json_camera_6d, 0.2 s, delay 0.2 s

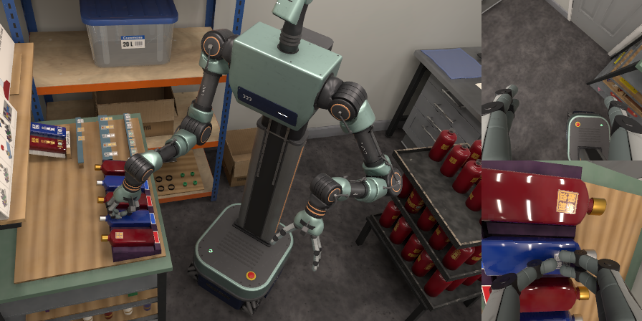R -423 187 1490, -44 70 56, -81 -5 -58, 2, tips 0 -15 135, 12 4 137, -12 4 137. L 167 285 1333, -34 87 36, -85 -45 28, 126, tips 0 75 145, 12 -74 147, -12 -74 147. Base. Camera 1331, 13 -69 -71
{"right": {"position": [-0.423, 0.187, 1.490], "rotation": [0.376, 0.715, -0.590, -0.815, -0.048, -0.578], "gripper": 0.002, "thumb": [0.000, -0.015, 0.135], "index": [0.012, 0.004, 0.137], "middle": [-0.012, 0.004, 0.137]}, "left": {"position": [0.167, 0.285, 1.333], "rotation": [-0.406, 0.208, -0.890, -0.848, -0.449, 0.282], "gripper": 0.126, "thumb": [0.000, 0.075, 0.145], "index": [0.012, -0.074, 0.147], "middle": [-0.012, -0.074, 0.147]}, "base": [0.000, 0.000, 0.000]}

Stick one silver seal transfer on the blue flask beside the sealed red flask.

{"right": {"position": [-0.423, 0.187, 1.491], "rotation": [0.376, 0.715, -0.590, -0.815, -0.048, -0.578], "gripper": 0.000, "thumb": [0.000, -0.016, 0.138], "index": [0.012, -0.001, 0.141], "middle": [-0.012, -0.001, 0.141]}, "left": {"position": [0.167, 0.285, 1.333], "rotation": [-0.407, 0.208, -0.890, -0.848, -0.448, 0.283], "gripper": 0.126, "thumb": [0.000, 0.075, 0.145], "index": [0.012, -0.074, 0.147], "middle": [-0.012, -0.074, 0.147]}, "base": [0.000, 0.000, 0.000]}
